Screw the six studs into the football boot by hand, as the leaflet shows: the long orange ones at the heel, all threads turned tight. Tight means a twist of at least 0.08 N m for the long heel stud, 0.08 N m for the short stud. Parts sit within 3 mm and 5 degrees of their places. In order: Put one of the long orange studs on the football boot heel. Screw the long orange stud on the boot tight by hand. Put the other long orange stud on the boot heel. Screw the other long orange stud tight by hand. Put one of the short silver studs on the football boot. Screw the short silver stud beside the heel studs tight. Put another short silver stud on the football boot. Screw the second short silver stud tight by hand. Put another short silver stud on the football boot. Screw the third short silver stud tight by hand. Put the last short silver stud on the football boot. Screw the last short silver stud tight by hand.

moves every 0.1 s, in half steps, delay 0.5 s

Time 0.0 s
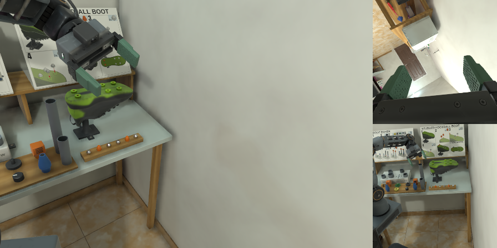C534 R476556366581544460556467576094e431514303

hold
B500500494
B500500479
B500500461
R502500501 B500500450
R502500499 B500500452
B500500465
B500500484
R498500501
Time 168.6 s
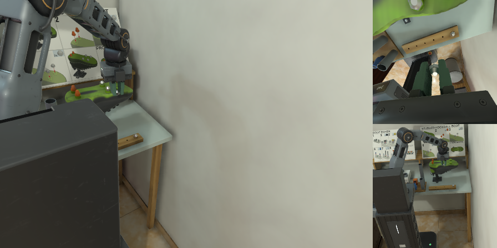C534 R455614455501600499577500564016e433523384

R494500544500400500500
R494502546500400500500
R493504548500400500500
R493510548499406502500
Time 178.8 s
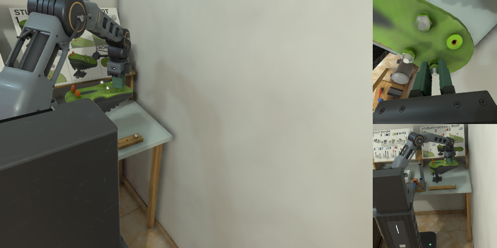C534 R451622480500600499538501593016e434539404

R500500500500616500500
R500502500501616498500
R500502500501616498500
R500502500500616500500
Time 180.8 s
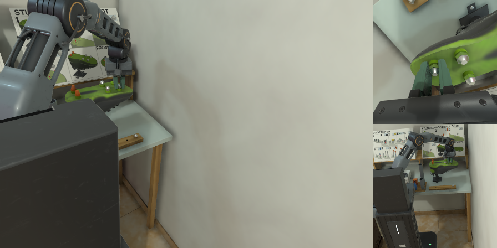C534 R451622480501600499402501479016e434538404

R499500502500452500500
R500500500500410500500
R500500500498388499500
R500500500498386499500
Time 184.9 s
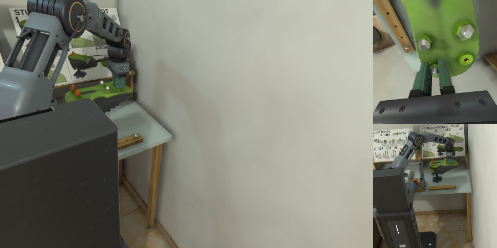C534 R451622480501600499457501590016e434539404

R500500500502616501500
R500500500500616500500
R500500500500616500500
R500500500500616500500
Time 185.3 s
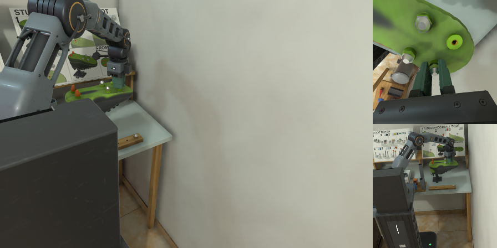C534 R451622480501600498538501593016e434539404

R500500500501616498500
R500500500501616498500
R500500500502616499500
R498500499502616501500
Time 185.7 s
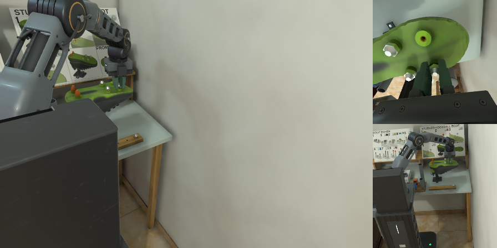C534 R451623480501600499594500534016e434539404

R498500499502616501500
R498500499500616500500
R498500499500616500500
R498500499500616500500
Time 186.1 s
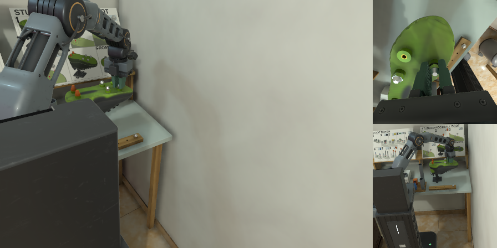C534 R451623480501600498593499463016e434539404

R498500499501616498500
R498500499502616499500
R498500499502616499500
R500500500502616501500
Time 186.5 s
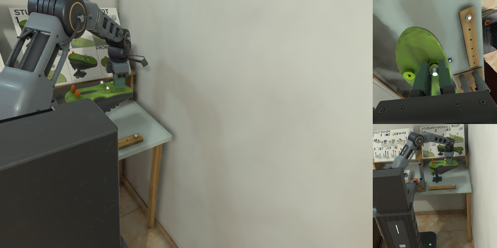C534 R451623480501600499524498403016e435539404

R500500500500616500500
R500500500500612500510
R500500500502594499509
R499500502502572499500
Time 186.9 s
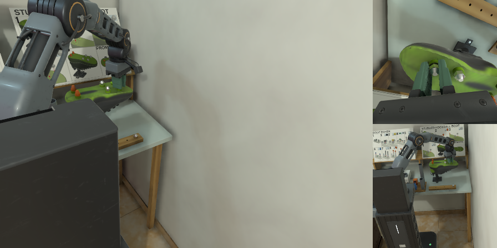C534 R451623480501600499445500417016e434539404

R498500499500540500500
hold
R500500500
R500500500500490500500
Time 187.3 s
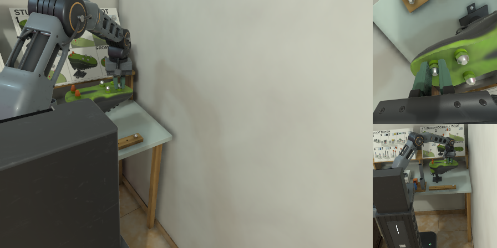C534 R451623480500600498404500472016e435539404

R500500500500452500500
R500500500500410500500
R500500500500390500500
R500500500498386499500
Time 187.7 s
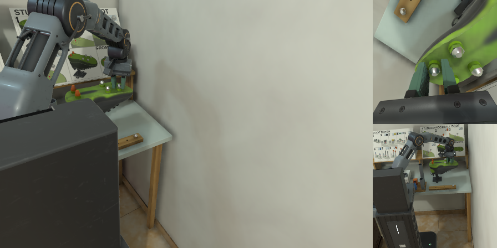C534 R451623480501600499400501497025e434539404

R500500500498384501500
R500500500499384502500
R500500500499384502500
R500500500500384500500
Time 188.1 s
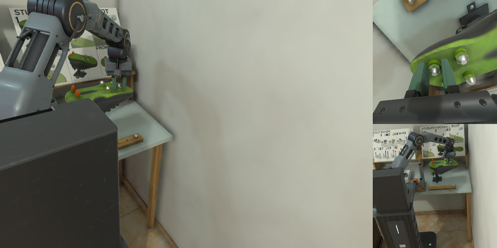C534 R451623480501600499415500447025e434539404

R500500500500384500500
R500500500500384500500
R500498500498384499500
R500500500498384499500
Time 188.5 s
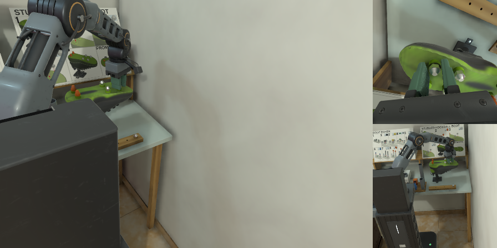C534 R451623480500600499482499402025e434539404

R500500500498384501500
R500500500499386502500
R500500500500386500500
R500500500500384500500
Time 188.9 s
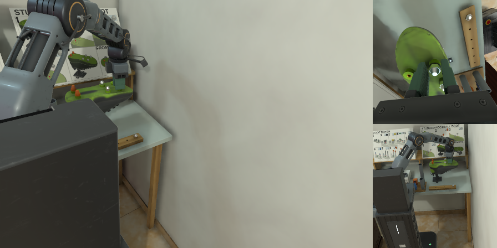C534 R451623480501600499552499415025e434538404

R500500500498384499500
R500500500498384499500
R500500500500384500500
R500500500499384502500
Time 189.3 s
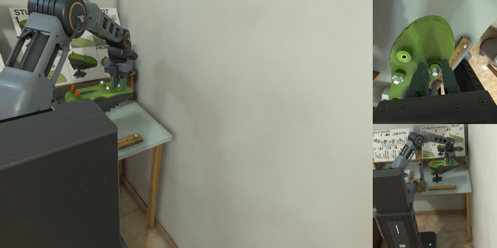C534 R451623480500600499598499481025e435539404

R500500500499386502500
R500500500498384499500
R500500500500384500500
R500498500500388500500
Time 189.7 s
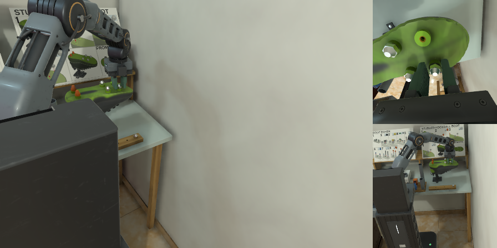C534 R451623480501600499580500560025e434539404

R500500500500406500500
R500500500500428500485
R500500500500460500500
R500500500500484500500
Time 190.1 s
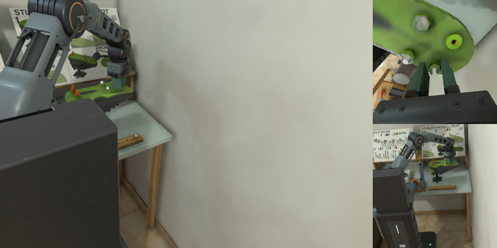C534 R451623480501600499509501600025e434539404

hold
hold
hold
hold
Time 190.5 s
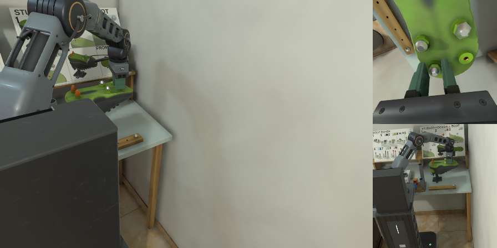C534 R451623480501600499450501587025e434539404

hold
hold
R500500500500546500500
R500500500500594500500
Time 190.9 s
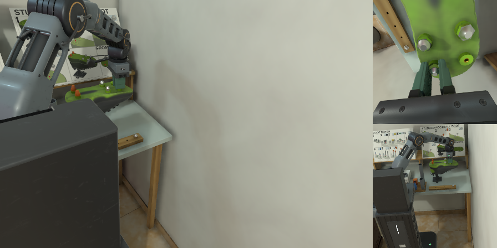C534 R451623480501600499447501585016e434539404

R500500500500616500500
R500500500500616500500
R500500500500614500500
R500500500501616498500
R500500500501616498500
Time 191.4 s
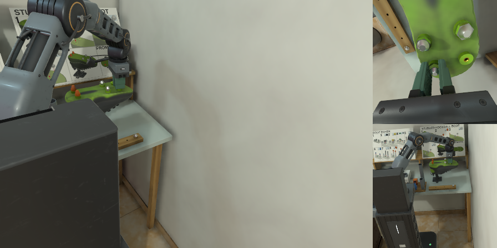C534 R451623480501600499467501594016e434539404

R500500500502616501500
R500500500502616501500
R500500500500616500500
R500500500500616500500
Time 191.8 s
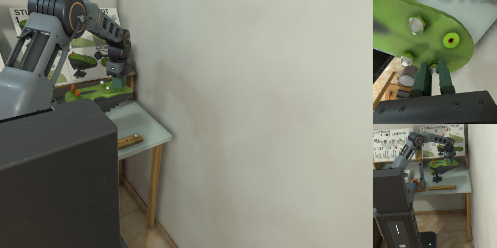C534 R451623480500600499538501593016e435539404

R500500500501616498500
R500500500501616498500
R500500500501616498500
R500500500502616501500
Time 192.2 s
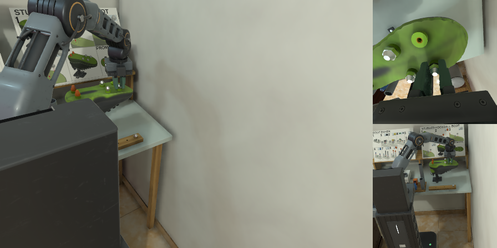C534 R451623480501600499597500524016e435539404

R500500500502616501500
R500500500501616498500
R500500500501616498500
R500500500502616499500
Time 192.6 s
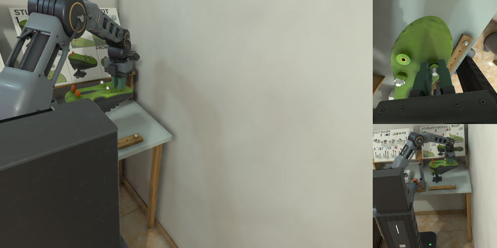C534 R451623480501600498583498444016e434539404

R500500500502616501500
R500500500502616501500
R500500500500616500500
R500500500501616498500
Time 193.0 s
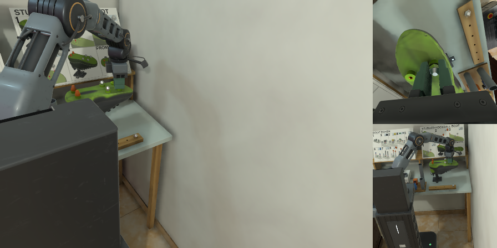C534 R451623480501600498514498401016e434539404

R500500500501612498510
R500500500501594498508
R500500500502572501500
R500500500502540501500
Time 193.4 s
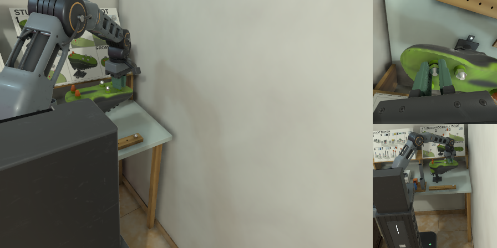C534 R451623480501600499445499417016e435539404

R500500500
hold
R498500499498490499500
R500500500498454499500
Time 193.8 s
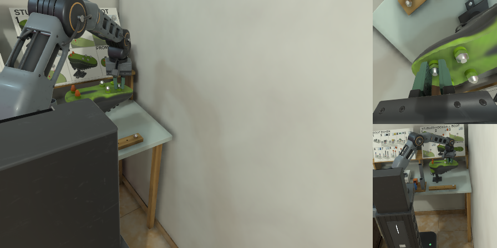C534 R451623480501600498401501485021e435539404

R500500500500416500500
R500500500500396500500
R500500500500392500500
R500500500499390502500
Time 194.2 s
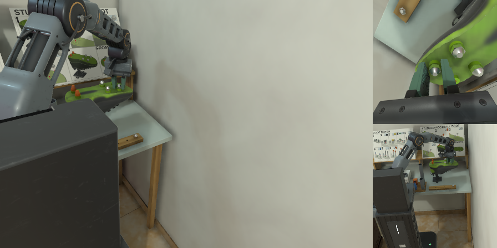C534 R451623480500600499400500496024e435539404

R500500500498390501500
R500498500498390499500
R500500500500390500500
R500500500500390500500
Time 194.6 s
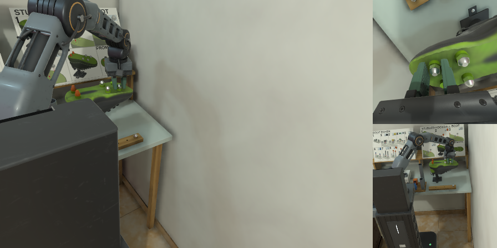C534 R451623480501600499419500441024e434539404

R500500500499390502500
R500498500499390502500
R500500500498392499500
R500500500498392499500
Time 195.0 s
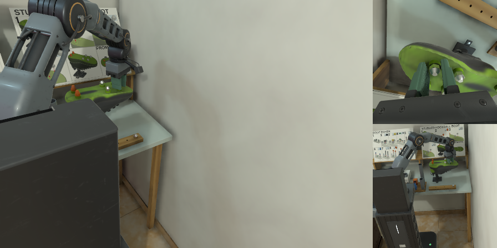C534 R451623480501600498476499403024e434539404

R498500499500390500500
R500500500499390502500
R500500500500390500500
R500500500498390499500
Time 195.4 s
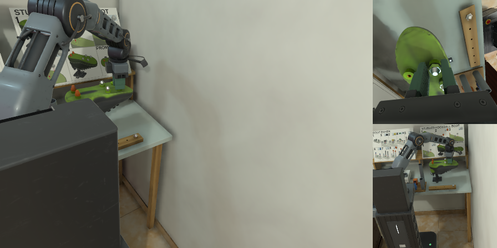C534 R451623480500600499560499420024e434539404

R500500500498390499500
R500500500499390502500
R500500500499394502500
R500500500500410500500
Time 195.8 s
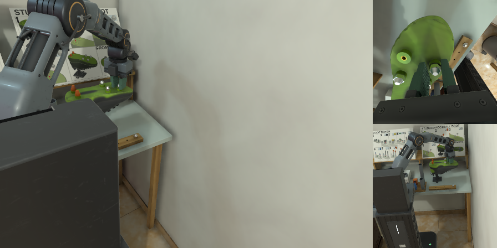C534 R451623480500600499599499486024e434539404

R500500500500430500486
R500500500500460500500
R500500500500484500500
hold
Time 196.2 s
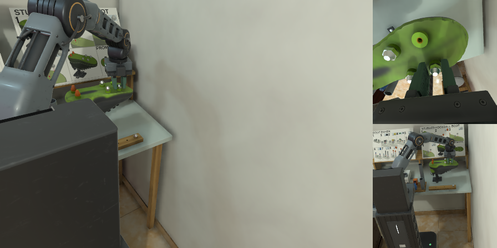C534 R451623480500600499580501560024e435539404

hold
hold
hold
hold
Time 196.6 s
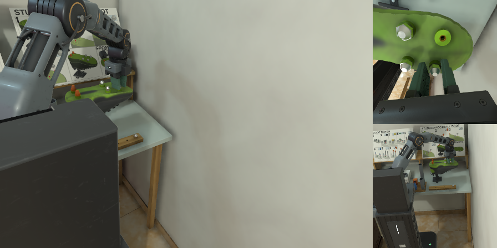C534 R451623480500600499548501588024e435539404

hold
R500500500500544500490
R500500500500586500500
R500500500500606500500
R500500500501606498500
R500500500501608498500
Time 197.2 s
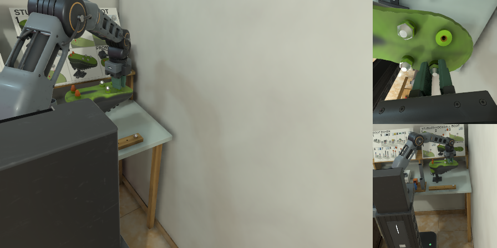C534 R451623480501600499547501588016e434539404

R500500500500606500500
R500500500502606501500
R500500500502608499500
R500500500501608498500
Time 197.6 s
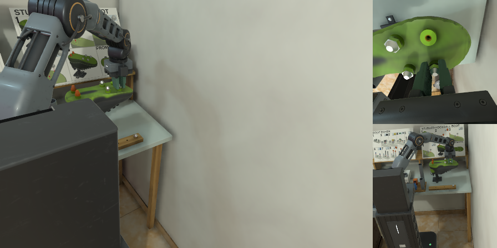C534 R451623480500600499588500547016e434539404

R498500499500608500500
R498500499500606500500
R498500499502606501500
R498500499502606499500
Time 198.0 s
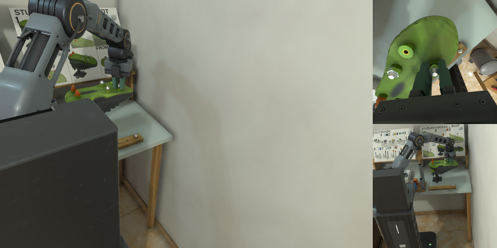C534 R451623480501600499596499473016e435539404

R498500499501608498500
R498500499500608500500
R498500499502608501500
R498500499502606501500
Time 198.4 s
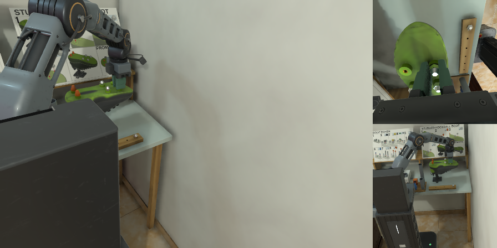C534 R451623480501600498550498414016e435539404

R498498499500604500500
R500498500500596500500
R500500500500584500500
R500500500502566501500
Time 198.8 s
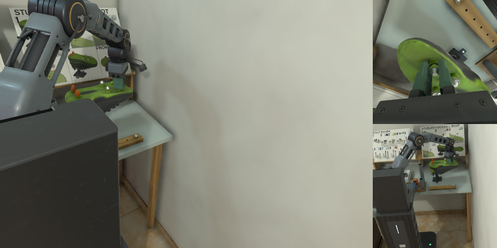C534 R451623480501600499485499401016e434539404

R500500500501550498500
R500498500500530500500
hold
hold
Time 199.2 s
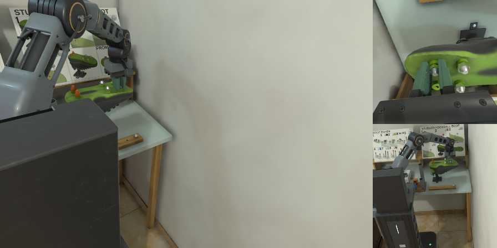C534 R451623480501600498418500443016e435539404

hold
hold
hold
hold
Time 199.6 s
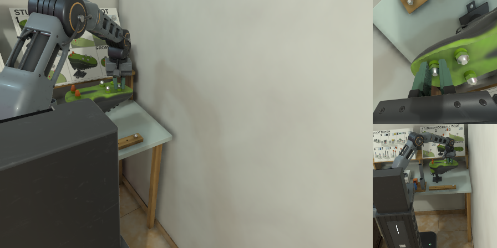C534 R451623480500600498405500469017e435539404

hold
R500496500501502498510
R500496500501502498507
R500496500500500500500
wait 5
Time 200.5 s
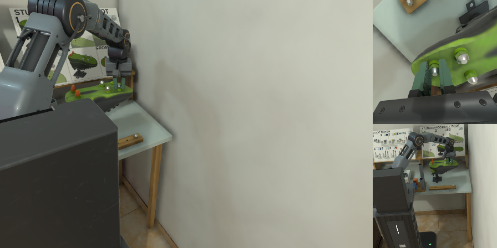C534 R451623480501600499405500469017e434539404

hold
hold
R500502500
hold
R500502500
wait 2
R500492500
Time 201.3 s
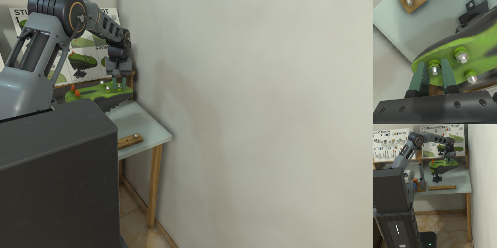C534 R451623480501600499405500469024e435539404

R501484498500492500504
R509472488500464500500
R520466479500432500500
R529470471500412500500
R532482465500402500500
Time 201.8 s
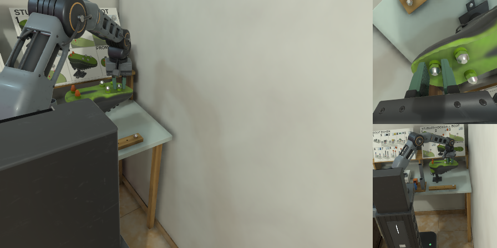C534 R451623480501600498405500469024e435539404

R533492463498396499500
R532498465498396499500
R532502467498396501500
R532506467498396501500
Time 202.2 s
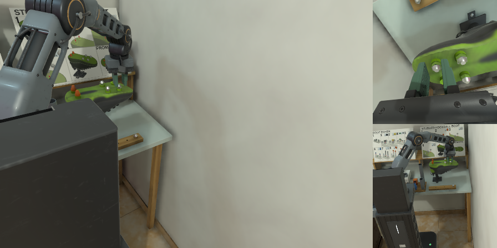C534 R453618478501600499415500447024e435536402

R532510467500396500500
R529514469500396500500
R529522471498396499500
R528534472498396499500
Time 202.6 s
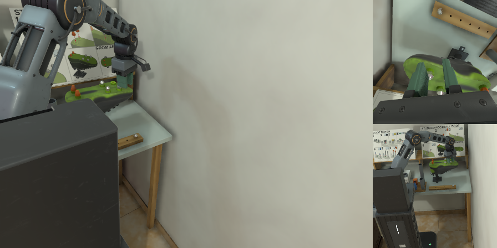C534 R461616470501600499481499402028e437531395

R523552475498406499500
R520570479498420499500
R512594487500450500500
R505610495
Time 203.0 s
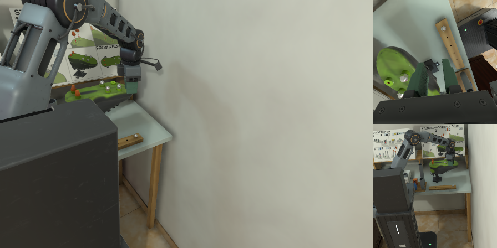C534 R467618463501600499553499415028e440530392

R501614498500498500500
R500602500
R500574500
R500546500
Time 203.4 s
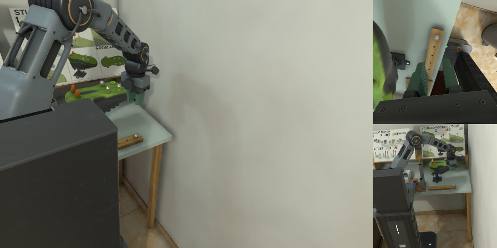C534 R472630458501600499593499462028e444533395

R500522500
hold
hold
hold
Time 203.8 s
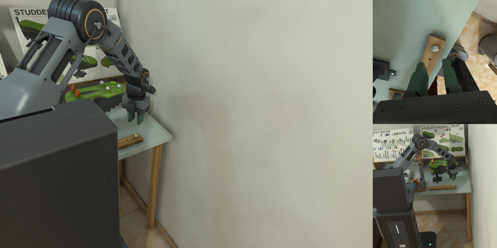C534 R472650458501600499594499466028e447541402

hold
R500510500
R500520500
R500530500
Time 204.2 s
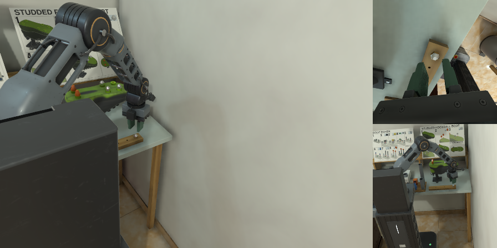C534 R472657458501600499594499465028e448545405

R500534500
R501536498
R500532500500500500481
R500524500
R500514500
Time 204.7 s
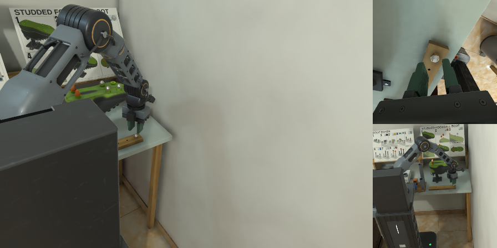C534 R472659458501600499594499465028e448546406

R500506500
hold
hold
R500502500500500500493
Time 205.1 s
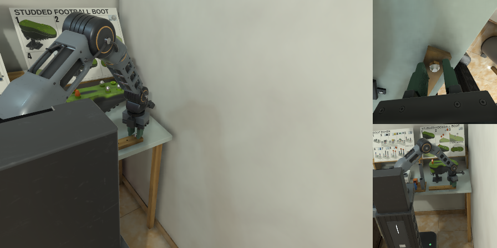C534 R472666457501600499594499465027e450550409

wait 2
R500498500
R500490500
R500468500
R500446500
R500418500
R498398499
R498384499
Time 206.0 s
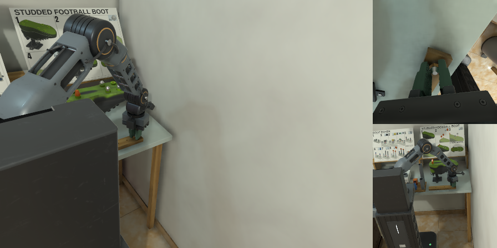C534 R472667457501600499594499465016e450551409

R498382501500498500500
R497384503498490499500
R495390505498474501500
R489408511498444501500
